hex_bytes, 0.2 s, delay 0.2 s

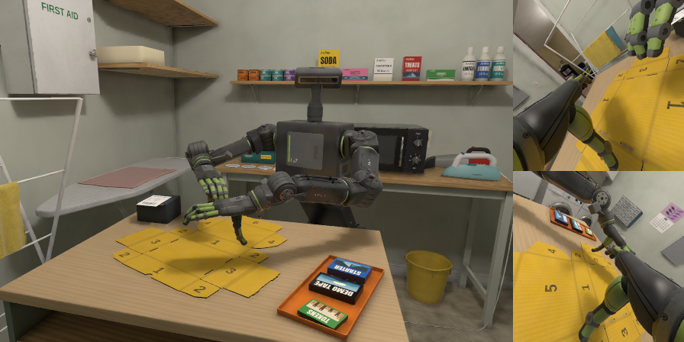R -122 340 1047, 14 94 -31, 38 -34 -86, 96, tips 15 -36 106, 21 130 107, 4 130 108, -13 131 104, -30 123 86. L -110 364 854, -42 90 -6, 89 43 13, 96, tips 15 37 106, 21 -130 107, 4 -130 108, -13 -131 105, -31 -125 83. Base. Camera 445, 0 21 98, 100 -1 0

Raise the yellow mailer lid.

8088088008008008000008008008008008008008008008008008008008008008007FF8077FD800800800000800800800800800800800800800800800800800800800800800800
